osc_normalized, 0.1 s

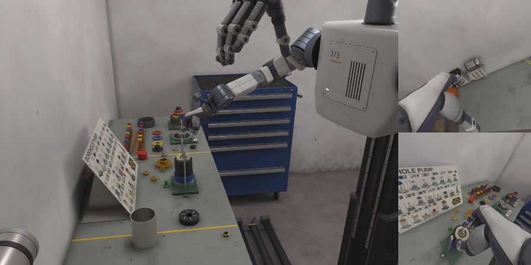R 397 -505 1046, 37 12 -92, 28 -96 -2, 19, tips 15 22 124, 15 68 125, 6 43 73, -10 40 65, -22 39 59. L 530 191 1496, 0 0 -100, -100 0 0, 96, tips 15 12 123, 21 -106 124, 4 -106 125, -13 -107 122, -28 -104 102. Base. Camera 823 665 1589, -35 -85 -39, -92 38 -1

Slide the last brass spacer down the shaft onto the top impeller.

[-0.010, 0.131, -0.045, -0.003, -0.006, 0.034, 0.65, 0.000, 0.000, 0.000, 0.001, 0.018, 0.000, 0.000, 0.000, 0.000, 0.000, 0.000, 0.000, 0.000, 0.000, 0.000, 0.000, 0.000, 0.000, 0.000, 0.000, 0.000, -1.00, 0.000, 0.000, 0.000, 0.000, 0.000, 0.000, 0.000, 0.000, 0.000, 0.000, 0.000, 0.000, 0.000, 0.000, 0.000, 0.000, 0.000, 0.000]
